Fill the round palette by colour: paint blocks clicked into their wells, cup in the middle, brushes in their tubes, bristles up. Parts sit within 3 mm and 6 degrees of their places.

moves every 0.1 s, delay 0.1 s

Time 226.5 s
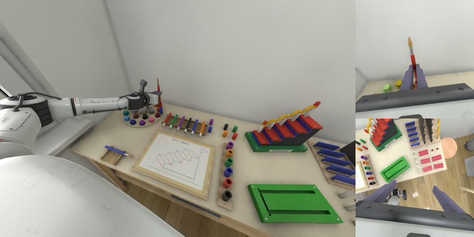C544 R620551234512598513572500431128e610516157 L467606417530534589595500468011e393559310 E529543

hold
L500501499
L500505499e502500502
L500509500e502501502
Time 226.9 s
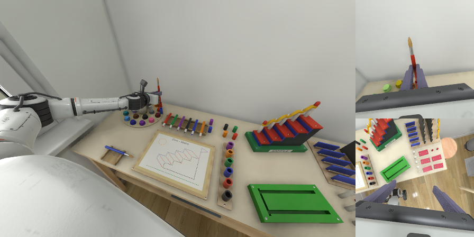C544 R620551234512599513572500431128e610516157 L467607417530534589595500468011e393559310 E529543

L500509501500500499500e502503501
L500508500
L500506500
L500505500
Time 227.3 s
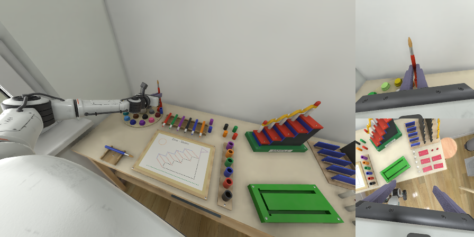C544 R620551234512599513572500431128e610515157 L467610417530534589595499468011e394559311 E529543

hold
hold
hold
L500507500
L500514500
